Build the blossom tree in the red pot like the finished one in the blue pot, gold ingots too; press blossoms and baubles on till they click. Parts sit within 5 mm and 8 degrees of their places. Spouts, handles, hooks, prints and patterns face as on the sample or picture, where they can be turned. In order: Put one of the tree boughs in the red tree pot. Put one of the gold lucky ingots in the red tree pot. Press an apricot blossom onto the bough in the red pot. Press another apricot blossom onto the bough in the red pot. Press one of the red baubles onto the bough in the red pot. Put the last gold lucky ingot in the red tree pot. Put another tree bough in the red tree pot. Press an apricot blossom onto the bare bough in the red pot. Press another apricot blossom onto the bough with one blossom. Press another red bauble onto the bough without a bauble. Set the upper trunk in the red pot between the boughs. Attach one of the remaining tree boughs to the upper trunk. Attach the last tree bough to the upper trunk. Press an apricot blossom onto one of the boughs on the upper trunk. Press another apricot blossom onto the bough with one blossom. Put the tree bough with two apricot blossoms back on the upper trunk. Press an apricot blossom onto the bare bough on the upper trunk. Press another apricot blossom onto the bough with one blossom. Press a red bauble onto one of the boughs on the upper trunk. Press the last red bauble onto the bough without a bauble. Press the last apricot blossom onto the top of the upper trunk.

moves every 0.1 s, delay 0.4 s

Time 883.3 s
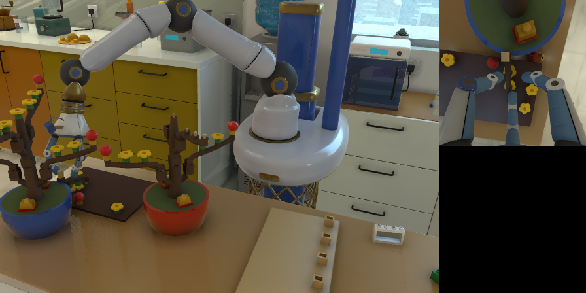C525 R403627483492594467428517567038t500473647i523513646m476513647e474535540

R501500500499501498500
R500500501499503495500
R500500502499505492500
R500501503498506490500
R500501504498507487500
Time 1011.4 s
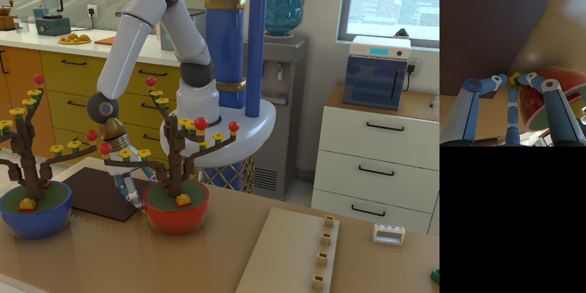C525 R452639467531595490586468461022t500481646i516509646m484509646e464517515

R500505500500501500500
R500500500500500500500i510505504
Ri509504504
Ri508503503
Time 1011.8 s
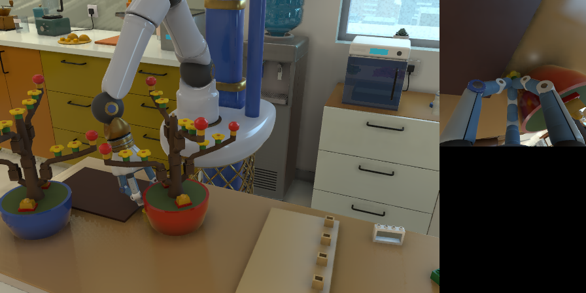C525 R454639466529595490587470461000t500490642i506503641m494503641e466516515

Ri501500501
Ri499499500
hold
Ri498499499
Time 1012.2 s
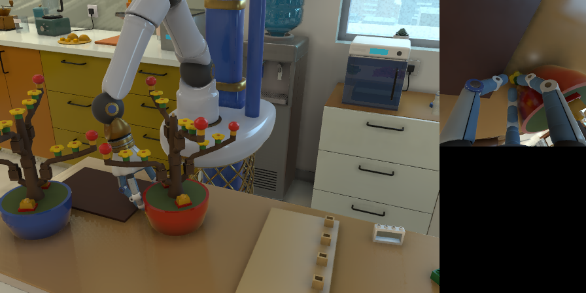C525 R454639466529595490587470461019t500482647i514509646m484508646e466516514

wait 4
R500499501500501500500
R500498502500502500500
R501498504501503500500
R501499503501503499500
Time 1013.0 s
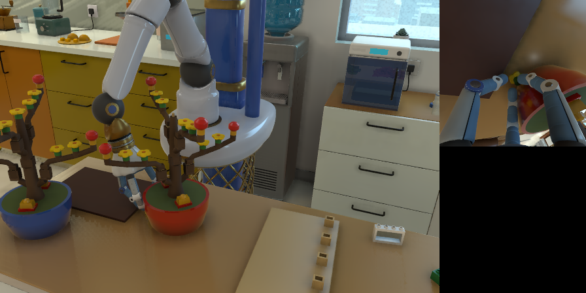C525 R454639466529595490587470461021t500482647i516509647m484509646e466516514

R501501501
R500502500500500500500
R500502500
hold
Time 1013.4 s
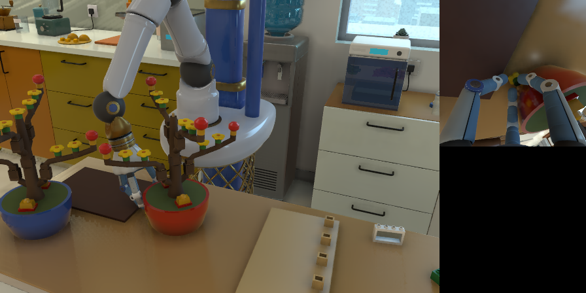C525 R454639467528595490585470458021t500482647i516509647m484509646e466515515

hold
hold
R501500500
R501500499
R501499499
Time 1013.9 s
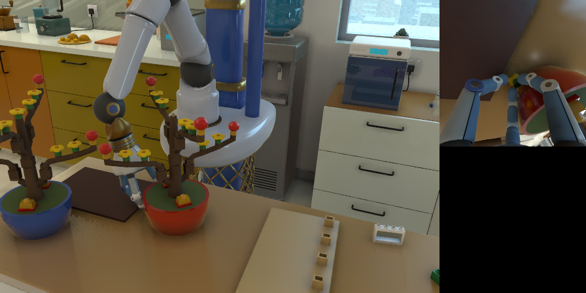C525 R454640467529595490585470457020t500482647i516509647m484509646e466516515

R501499499
R502500500
hold
R501500499
R500500500
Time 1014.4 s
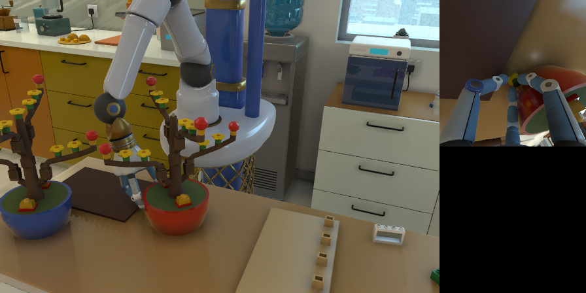C525 R455640467529595490585470457020t500482647i516509647m484509646e466516515

hold
Rm501501500
hold
Rm501502500
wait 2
R500500500
Rm500501501
R500501500
hold
R500501500m501501500
R500502500
R500500500
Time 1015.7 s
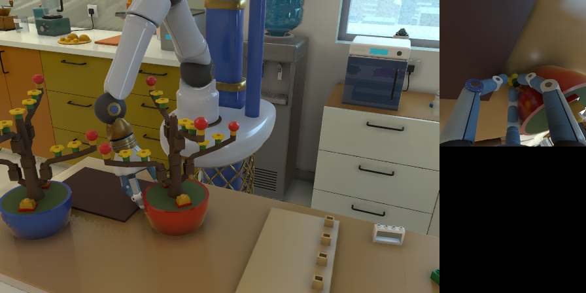C525 R455640467529595490585470457020t500482647i516509646m484509647e466516515

Rt500499500
Rm501500499
hold
hold
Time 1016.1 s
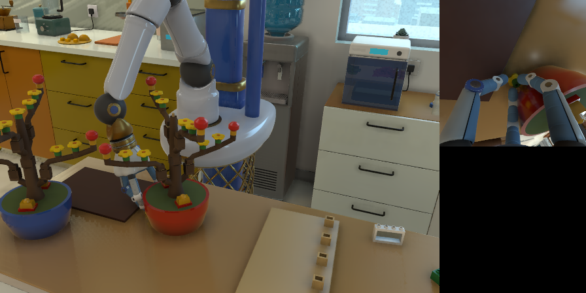C525 R455640467529595490585470457020t500482647i516509646m484510647e466516515

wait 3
R499501501m499500500
R498501501
R497501502
R495500502t500498501
R495500503
R495500503t500496502
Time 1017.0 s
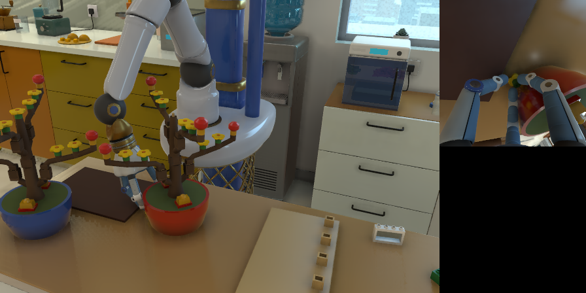C525 R455640467529595490585470457019t500483646i516509646m485509646e466516515

R495501503t500494502
R496501502t500493503
hold
Rt500492503
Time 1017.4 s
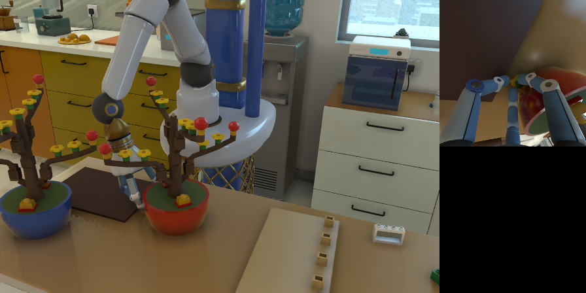C525 R453640468529595490585470457018t500485645i516509646m484509646e465516515

Rt500491504
Rt500490504
R498501501
R496501502t500489504
R495501503t500488504
R497501502
R500500500t500488504
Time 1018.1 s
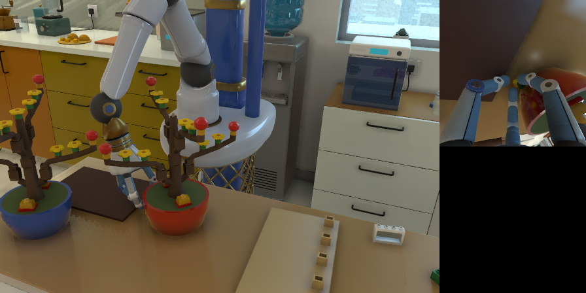C525 R452640469529595490585470457018t500485645i516509646m484509646e464516515

R504499498t500488504
R506499497
R507500496
R507501496
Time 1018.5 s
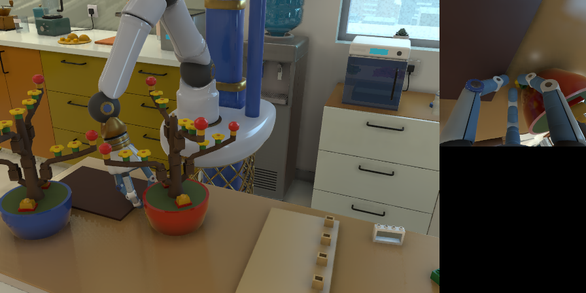C525 R451640469529595490585470457019t500483646i516509646m484509646e464516516

R506502497t500496501
R504502498t500498501
R502501499t500501500
Rt500503499
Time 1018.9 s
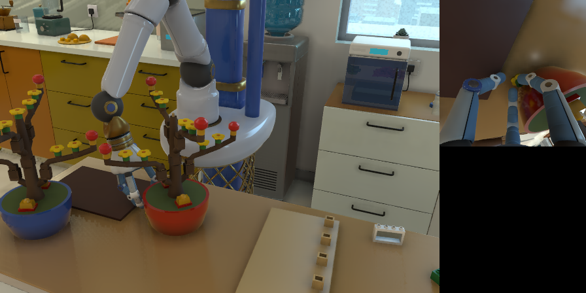C525 R453639468528595490585470457024t500476648i516509646m484509646e465515516

Rt500506498
Rt500506498
hold
R500500500
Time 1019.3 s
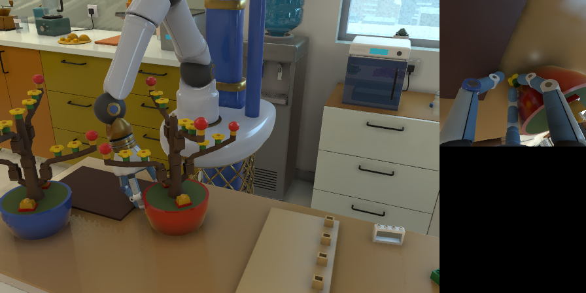C525 R455640467529595490585470457025t500475649i516509646m484509646e466516515

R500501500
R500502500
R500502500
hold
R500501500
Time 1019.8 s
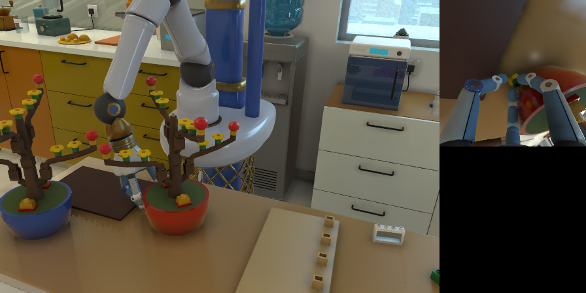C525 R455640467529595490585470457021t500481647i516509646m484509646e466516515

R500501500
R500501500
hold
hold
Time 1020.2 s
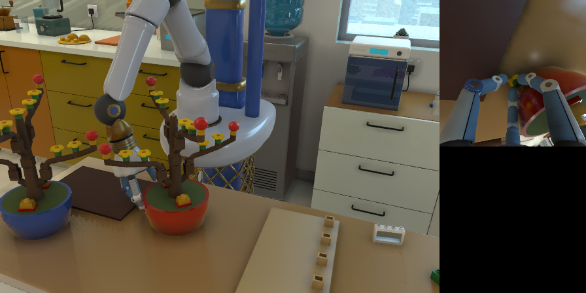C525 R455640467529595490585470457021t500481647i516509646m484509646e465516515

hold
hold
R501500499
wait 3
Rt500502499i499500500m501499500
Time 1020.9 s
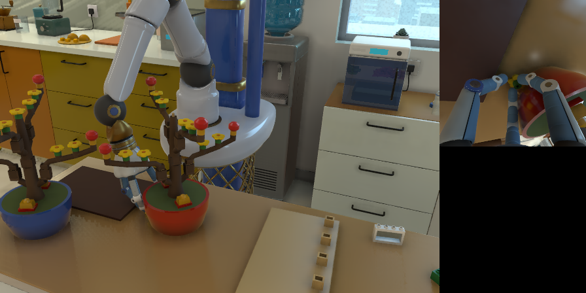C525 R455641467529595490585470457021t500481647i516509646m484509646e465516514

Rt500507497i493496497m507496497
Rt500503499i498499500m501499500
Rt500503499i496498498m504498498
Rt500508496i487493493m513493493
Rt500516491i478488485m522488485
hold
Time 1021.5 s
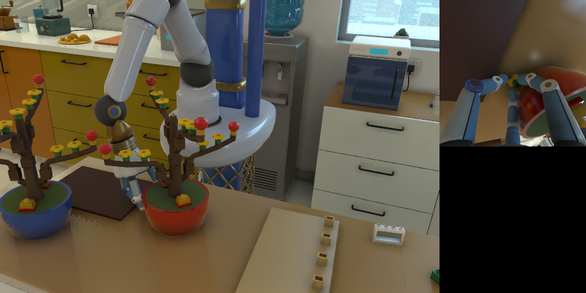C525 R455641467529595490585470457018t500483646i515508646m485508646e465516514

Rt500506497i482494490m517494491
Rt500502499i483496491m517496491
hold
Ri484497492m516497492
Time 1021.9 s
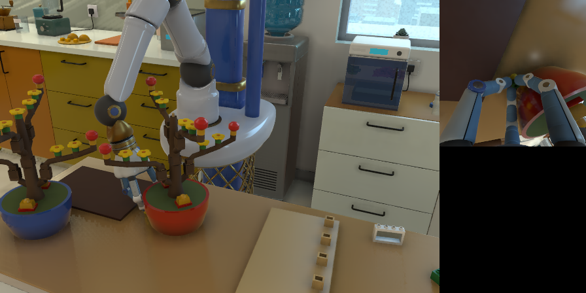C525 R455641467529595490585470457007t500491642i512504644m488503644e465516514

Rt500502499
Ri484498492m516498492
hold
Rt500501500i485499493m515498493
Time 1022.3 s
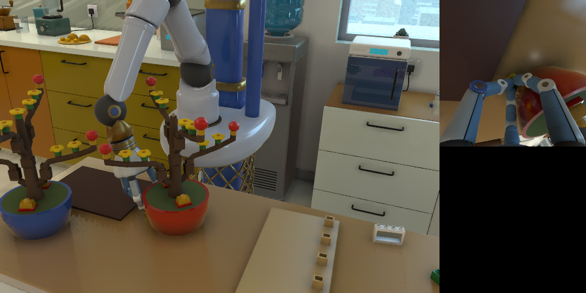C525 R455641467529595490585470457005t500493641i512502644m488502644e465516514

hold
Rm515499493
R499499501t500501499i486500493m514499493
R497499502t500500499i486500494m514500494
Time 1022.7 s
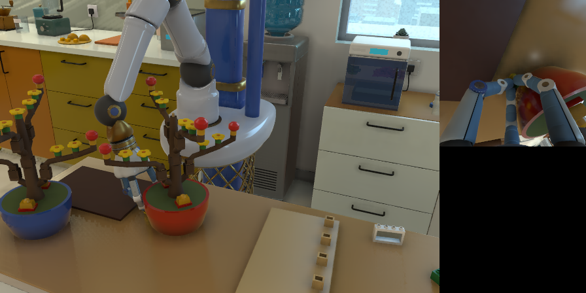C525 R455641467529595490585470457005t500493642i512503644m488503644e465516514

R495498504t500499500i487501494
R493497505i486500494
R491495506t500502499i487496493m512496493
R490494507t500503499i486495493m513495493
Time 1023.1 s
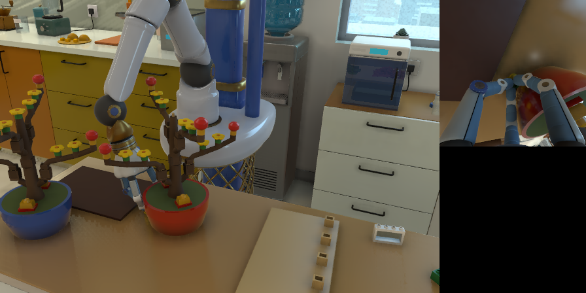C525 R455641467529595490585470457005t500493642i512503644m488503644e465516514

R488494508
R486495509t500498501i491500496m508499496
R484497510t500495502i496504499m504502499
R482499512t500495502m503502499
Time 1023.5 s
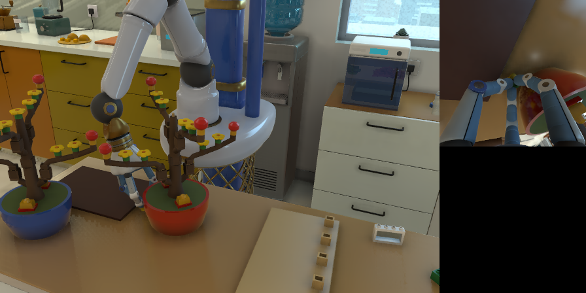C525 R453640469529595490585470457006t500492642i512504644m488504644e464516516

R481501512t500496502i497503499
R482501512m503500499
R484501510e495502500
hold
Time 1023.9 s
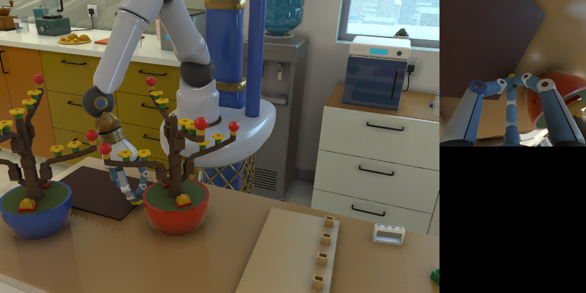C525 R447638472529595490585470457006t500492642i512502644m488504644e462514518

R498500501
hold
R500500500
R500501500
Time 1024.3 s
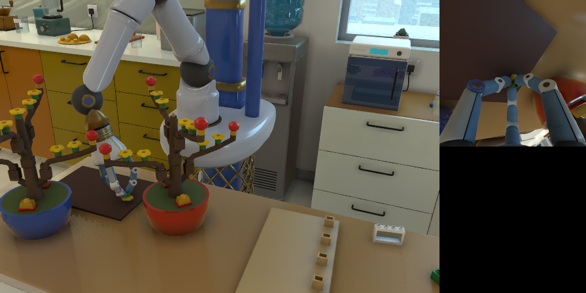C525 R438638478529595490585469457011t500487644i513505645m487506645e458515519

R500502500
hold
hold
hold
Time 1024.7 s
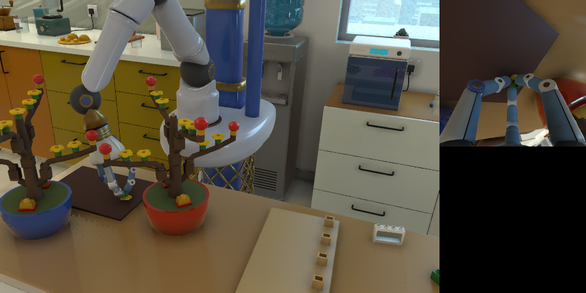C525 R438638478529595490585470457011t500487644i513506645m487506645e458515519

hold
hold
hold
Rt500499500i498500499m503500499
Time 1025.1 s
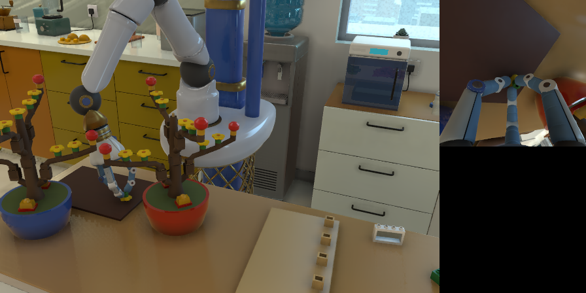C525 R438638478529595490585470457011t500487644i512506645m487506645e458515519

Rt500494501i503503501m498503500
Rt500490502i507506502m493505502
Rt500490502i508506502m492506502
Ri507504501
hold
Rm499501500
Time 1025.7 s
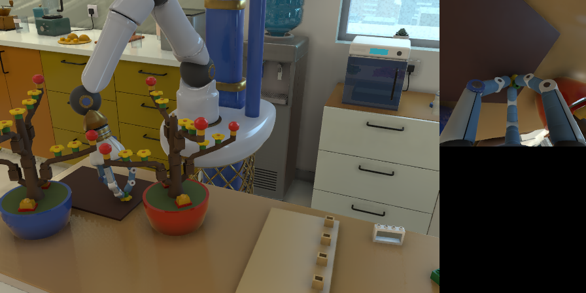C525 R438638478529595490585470457013t500486645i513506645m486507645e458515519

hold
R500499500
R500497500
R501493500500500502500
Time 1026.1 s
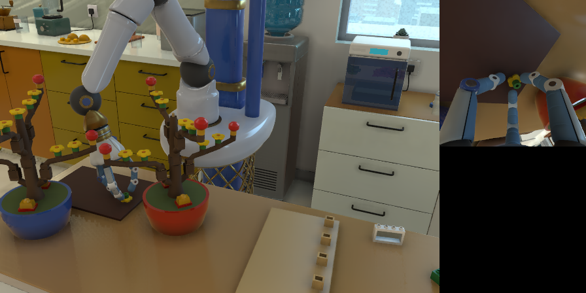C525 R438639478529595490585470457032t500476647i521512646m479512647e458515519

R503489499501500506500
R504488499502500509500
R504490498503500509500
R502494499502500506500
R501497499501500503500
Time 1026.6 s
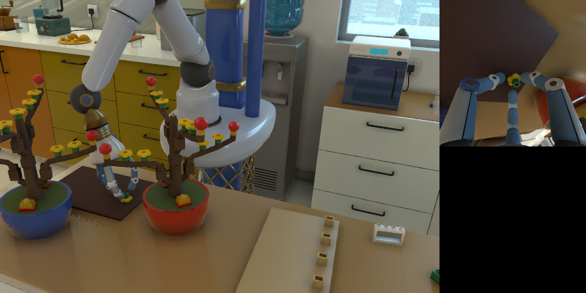C525 R438637478528596490585471457033t500476647i521512646m479512647e459514520

R500499500
hold
hold
R501504498501497501500t500504500i498499500m503498500
